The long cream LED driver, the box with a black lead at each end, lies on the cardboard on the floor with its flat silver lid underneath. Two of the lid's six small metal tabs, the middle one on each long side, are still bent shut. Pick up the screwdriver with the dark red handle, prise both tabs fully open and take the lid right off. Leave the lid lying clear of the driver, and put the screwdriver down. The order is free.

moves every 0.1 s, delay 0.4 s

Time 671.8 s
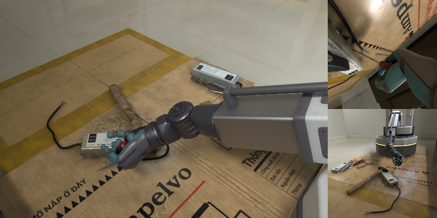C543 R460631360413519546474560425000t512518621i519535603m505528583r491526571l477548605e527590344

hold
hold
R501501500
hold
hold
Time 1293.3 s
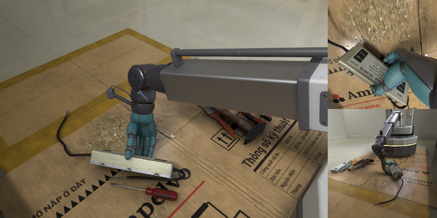C543 R474645363483548414509587548072t515502623i521590623m503587623r487590620l471591604e502588377

R501500503509500498500i501510497
R501498504514500497500i501509497
R501497504517500497500i501505499
R502495504519500497500i500497501
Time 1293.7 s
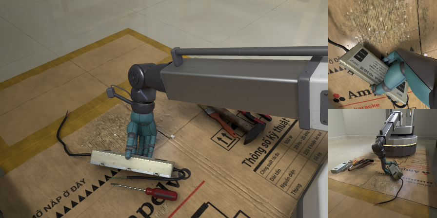C543 R474645363483549415509587549074t515503623i521593622m503591623r487591620l471590604e502587376

R502492505519500497500i499493502
R501493506517500497500i499493502
R501494507515500497500
R502495508513500498500
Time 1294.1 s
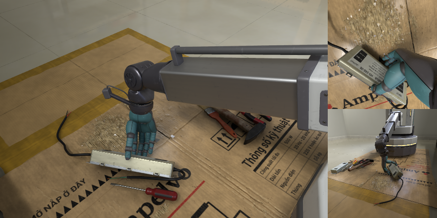C543 R474644364485566427512575565081t515501623i522602620m503591623r487591620l471591604e501581367

R502495509511500498500i500499500
R502496510509500498500
R502497511507500498500
R502499511507500499500
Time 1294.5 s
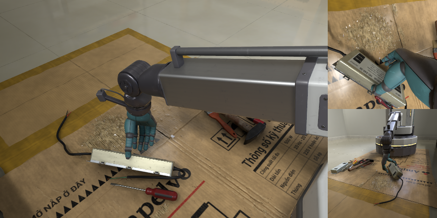C543 R474641367488582444515557581076t515502623i521595622m503591623r487591620l471591604e500576359

R502500511506500499500
R503500511506500499500
R502501511505500499500
R502502509504500499500
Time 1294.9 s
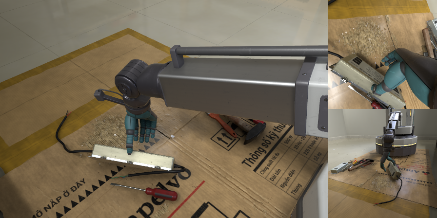C543 R475639372490588453516548587074t515504623i521594622m503591623r487591620l471591604e500575358

R502502507503500499500
R502503505503500499500
R501503505503500500500
R501503503
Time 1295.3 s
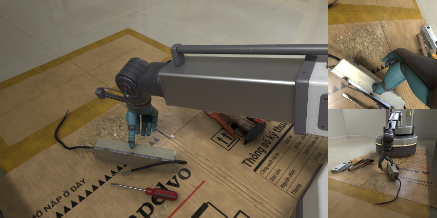C543 R476639376491591460516541590068t514510623i521594622m503591623r487591620l471591604e500574359

hold
R500502500
hold
R500501500t500496499i500494501m501499500r500499500l501499500
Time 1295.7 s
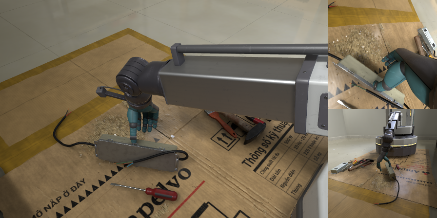C543 R477639379491592463516538591066t515511623i521594622m503591623r487591620l471591604e501575359

R500496500m501497500r500498500
R500489499501501500500t500495499
R501484496504501501500t500495499l501499501
R502486492508502502500t500498500l501498501
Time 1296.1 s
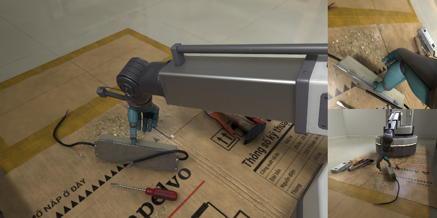C543 R477639379491593463516538591067t515511623i521594622m503591623r487591620l471591604e501575359

R502489488512503504500l500499501
R502492485515503505500t500501500l499500500
R502494485515503506500l500501500
R502497486513503505500l500501500
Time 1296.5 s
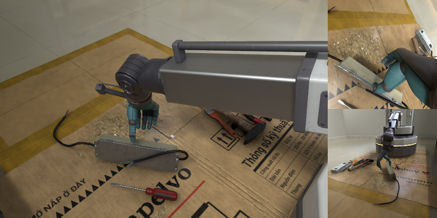C543 R477635378490594467517534592067t515506622i521588623m504588623r487589620l472589604e502571355

R500504490509502504500
R498512495505501502500
R497516498
R497515499
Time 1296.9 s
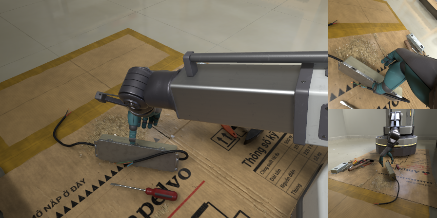C543 R478631373482598487520516597066t515507622i521588623m504588623r487589620l472589604e506571340

R497514499
R497513499
R498508500
hold
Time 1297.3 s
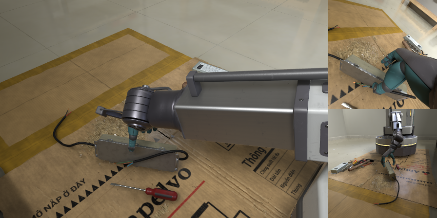C543 R477636371480598494521510597066t515507622i521588623m504588623r487589620l472589604e506577337

R501500500
hold
R500500500
hold
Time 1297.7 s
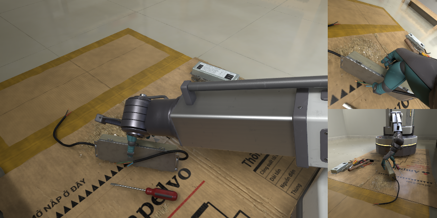C543 R476640371480598494521510597066t515507622i521588623m504588623r487589620l472589604e505580337

Rt500502500i500494500m500497499r500498500l500497501
Rt500504500i500492500m500495499r500496500l500496501
Ri500492500m500495500l500496501
Rt500503500i500493500m500495500r500496500l500497501
Rt500502500i500493500m500495500r500496500l500499500
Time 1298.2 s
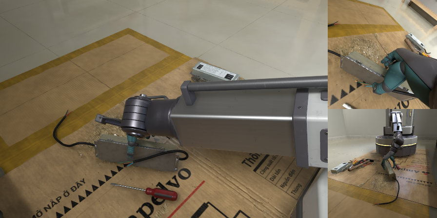C543 R476640371480598494521510597065t515508622i521587623m504588623r487589620l472589604e505580336

Rt500502500m500495500r500496500
Rt500503500i500495500m500495500r500496500l500498501
Rt500503500m500496500r500495500l500501500
Rt500504500i500496500m500496500r500495500
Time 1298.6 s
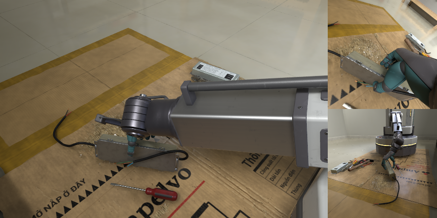C543 R476640371480598494521510597053t515512622i521577623m504581623r487584620l472584606e505580336

Rt500504500i500502500m500496500r500495500l500498501
Rt500504500i500502500m500496500r500494500l500496501
Rt500504500m500496500r500494500l500495501
Rt500503500m500496500r500494500l500495501
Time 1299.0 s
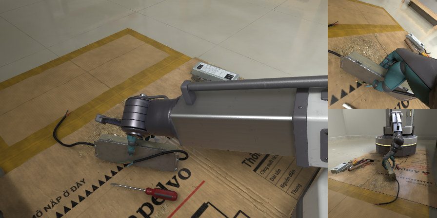C543 R476640371480598494521510597044t515515622i521573623m504576623r487578620l472584606e505580337

Rt500504500m500501500r500494500l500496501
Rt500504500r500499500
Rt500501500m500499500r500497499l500496501
Rt500509498i500496500m500496499r501496499l500493500
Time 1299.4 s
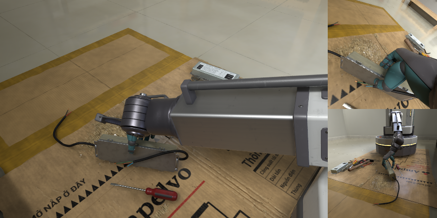C543 R476640371480598494521510597039t515519622i521575623m504572623r487572620l473579607e505580337

Rt501517495i499491499m500493498
Rt502524493i499488498m500492498r501495499l500496500
Rl500498500
Rt502523493i500489498m500491498r500494499l500497500
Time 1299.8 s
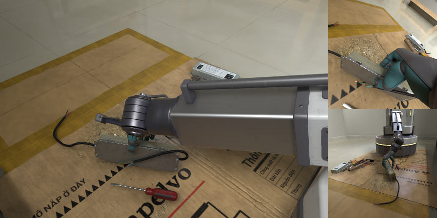C543 R476640371480598494521510597038t515521622i521574623m504573623r487572620l473574608e505581337

hold
hold
Rt502524493
hold
Rl500498500
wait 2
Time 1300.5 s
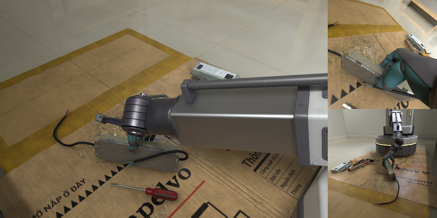C543 R476640371480598494520510597034t516522622i521572623m504571623r487571620l472570607e505581337

Rt501524492
hold
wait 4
Rl501498500
hold
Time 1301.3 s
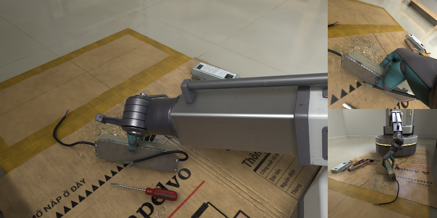C543 R476640371480598494521510597034t516522622i521572623m504571623r487571620l473570607e505581337

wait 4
Rl500499500
hold
Rt500523493
hold
hold
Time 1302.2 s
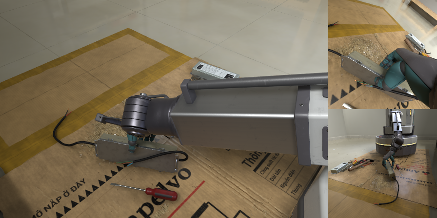C543 R476640371480598494521511597034t516522622i521572623m504571623r487571620l472570608e505581337

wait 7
Rl499498500
hold
R500502501499500500500l500498500
R501502503496500501500
R501502506493501501500
R502502509489501502500
R502503510486500503500
R502503511485500503500
R502504511485500503500
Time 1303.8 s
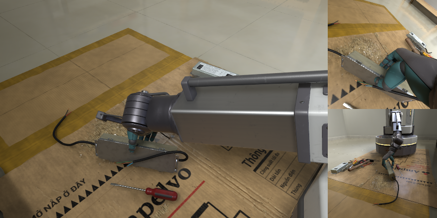C543 R476640372479597489521516597034t516522622i521571623m504571623r487570620l472569608e505580340

R502505511485500503500t499524492
R502505511485500504500
R502506510485500504500
R502506510485500503500
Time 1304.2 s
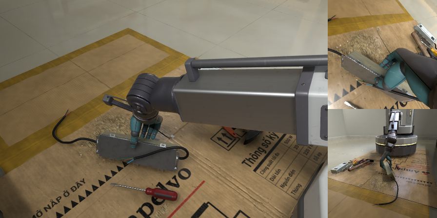C543 R477640375475592469520536591034t516522622i521571623m504570623r487570620l472569608e507578352

R501506510486499503500
R501507509486499503500
R502508509485500503500
R502508509485500503500
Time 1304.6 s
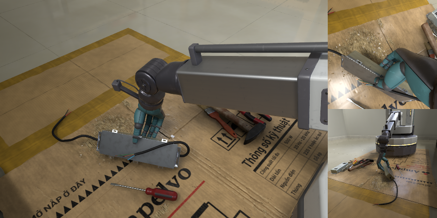C543 R478641379470582450517556581034t515522622i521571623m504571623r487570620l472569608e510579366

R501509508485500503500
R501509507486500503500
R501509507486500503500
R502509506487500502500
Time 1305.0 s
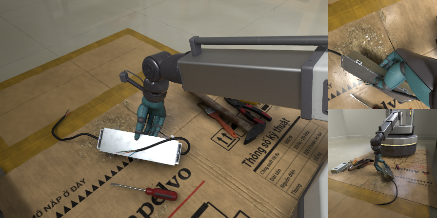C543 R478644382467568434514573567034t515522622i521571623m504571623r487570620l472569608e512583380

R501507504490500502500
R501505503494500501500t500523493
R500503501
hold
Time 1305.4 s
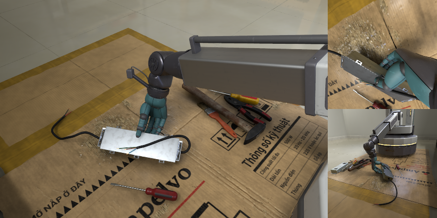C543 R479646384465551422510585551034t515522622i521571623m504571623r487571620l472569608e514590392

hold
hold
hold
Rm501491497
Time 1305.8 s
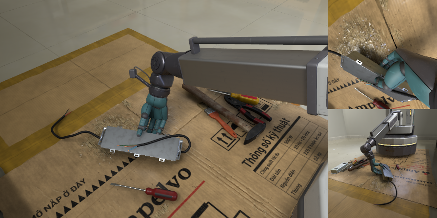C543 R479647385464546419509588546034t515522622i521571623m504571623r487571620l472569608e514592395

hold
hold
R500501500500500500500
hold
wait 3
